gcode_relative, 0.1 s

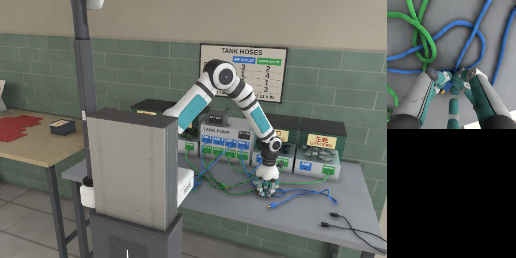R 414 -367 13, 0 0 -100, -100 -9 0, 7, tips 0 -11 145, 14 -1 144, 7 6 142, -2 14 144, -13 -9 144. Base. Camera -838 -469 751, 88 32 -34, 35 -94 2

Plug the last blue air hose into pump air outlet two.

G91 G1 X0.0 Y0.0 Z0.0 A0.0 B0.0 C0.0 S0.0
M100 (index) -1.9 -0.1 -0.9
M100 (ring) 0.9 -0.9 -0.9
M100 (little) 1.8 1.0 -0.8
